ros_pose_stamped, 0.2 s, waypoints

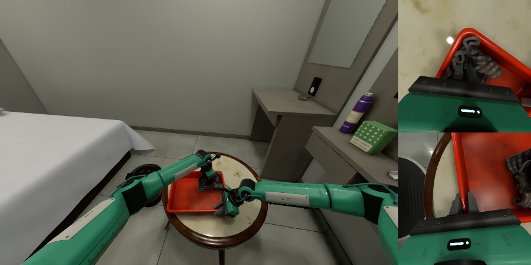R 495 -86 511, 1 57 -82, 100 2 3, 17. L 699 -81 495, 10 -29 -95, -92 -38 1, 9. Base. Head 0 32. Camera 142 -1 1182, 85 0 -53, 0 -100 0
right_pose: {position: {x: 0.4952, y: -0.0862, z: 0.5107}, orientation: {x: -0.664, y: -0.684, z: -0.220, w: 0.205}}
right_gripper: {position: 0.0168}
left_pose: {position: {x: 0.6991, y: -0.0813, z: 0.4953}, orientation: {x: 0.821, y: -0.549, z: 0.124, w: 0.091}}
left_gripper: {position: 0.0087}
base: {forward: 0.0000, left: 0.0000, turn_left: 0.000}
head: {pan: -0.001, tilt: 0.551}

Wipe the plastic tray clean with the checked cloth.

right_pose: {position: {x: 0.4924, y: -0.0855, z: 0.5088}, orientation: {x: -0.664, y: -0.685, z: -0.207, w: 0.217}}
right_gripper: {position: 0.0004}
left_pose: {position: {x: 0.6874, y: -0.1034, z: 0.4843}, orientation: {x: 0.823, y: -0.550, z: 0.113, w: 0.083}}
left_gripper: {position: 0.0045}
base: {forward: -0.0002, left: 0.0000, turn_left: 0.000}
